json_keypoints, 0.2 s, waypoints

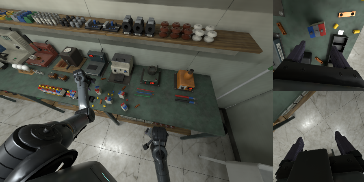R 320 -24 1067, 0 0 -100, 0 -100 0, 94. L 342 711 1028, 8 7 -99, -93 -34 -10, 73. Base. Camera 213 41 1794, 40 31 -86, 60 -80 0
{"right": {"points": [320.4, -24.0, 1186.9, 320.4, 33.0, 1066.9, 320.4, -81.0, 1066.9]}, "left": {"points": [331.8, 703.5, 1147.4, 298.2, 695.3, 1023.3, 385.5, 727.4, 1032.8]}, "base": [0.0, 0.0, 0.000]}

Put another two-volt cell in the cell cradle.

{"right": {"points": [320.6, -23.9, 1186.9, 320.6, 33.1, 1066.9, 320.6, -80.9, 1066.9]}, "left": {"points": [358.7, 693.4, 1144.1, 324.8, 666.4, 1022.8, 398.6, 723.7, 1025.4]}, "base": [-0.1, 0.0, 0.000]}
